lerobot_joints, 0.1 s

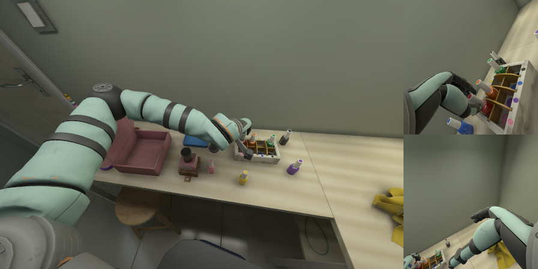R joints 44 105 37 137 -116 114 -92, 359 -244 402, 50 56 -66, 72 -69 -4, 81, tips 13 -10 103, 18 89 104, 3 90 105. L joints 96 49 -84 119 53 -79 110, 543 14 85, 26 -9 -96, -90 33 -28, 20, tips 13 -23 104, 18 -56 105, 3 -55 105. Torso joints 163. Base. Head 19 36. Camera 196 28 473, 60 27 -75, 32 -94 -8
{"right_j1.pos": 44.1, "right_j2.pos": 104.8, "right_j3.pos": 37.3, "right_j4.pos": 137.3, "right_j5.pos": -116.1, "right_j6.pos": 113.9, "right_j7.pos": -91.6, "right_grip.pos": 100, "right_thumb_x.pos": 12.6, "right_thumb_y.pos": -10.3, "right_thumb_z.pos": 103.3, "right_index_x.pos": 17.8, "right_index_y.pos": 89.0, "right_index_z.pos": 104.3, "right_middle_x.pos": 3.4, "right_middle_y.pos": 89.6, "right_middle_z.pos": 105.3, "left_j1.pos": 96.0, "left_j2.pos": 49.4, "left_j3.pos": -84.1, "left_j4.pos": 118.5, "left_j5.pos": 53.4, "left_j6.pos": -78.8, "left_j7.pos": 110.0, "left_grip.pos": 25, "left_thumb_x.pos": 12.7, "left_thumb_y.pos": -22.5, "left_thumb_z.pos": 104.0, "left_index_x.pos": 18.0, "left_index_y.pos": -56.0, "left_index_z.pos": 105.5, "left_middle_x.pos": 3.3, "left_middle_y.pos": -55.2, "left_middle_z.pos": 104.7, "t1.pos": 162.6, "forward.pos": 0.0, "left.pos": 0.0, "turn_left.pos": 0.0, "pan.pos": 19.5, "tilt.pos": 36.1}

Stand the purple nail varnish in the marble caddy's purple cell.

{"right_j1.pos": 44.1, "right_j2.pos": 104.8, "right_j3.pos": 37.3, "right_j4.pos": 137.4, "right_j5.pos": -116.1, "right_j6.pos": 114.0, "right_j7.pos": -91.6, "right_grip.pos": 100, "right_thumb_x.pos": 12.6, "right_thumb_y.pos": -10.3, "right_thumb_z.pos": 103.3, "right_index_x.pos": 17.8, "right_index_y.pos": 89.0, "right_index_z.pos": 104.3, "right_middle_x.pos": 3.4, "right_middle_y.pos": 89.6, "right_middle_z.pos": 105.3, "left_j1.pos": 97.9, "left_j2.pos": 50.3, "left_j3.pos": -82.9, "left_j4.pos": 119.2, "left_j5.pos": 56.5, "left_j6.pos": -79.5, "left_j7.pos": 109.3, "left_grip.pos": 25, "left_thumb_x.pos": 12.9, "left_thumb_y.pos": -22.0, "left_thumb_z.pos": 104.0, "left_index_x.pos": 17.9, "left_index_y.pos": -56.1, "left_index_z.pos": 105.5, "left_middle_x.pos": 3.3, "left_middle_y.pos": -55.3, "left_middle_z.pos": 104.7, "t1.pos": 162.7, "forward.pos": -0.1, "left.pos": 0.1, "turn_left.pos": 0.0, "pan.pos": 19.4, "tilt.pos": 36.0}
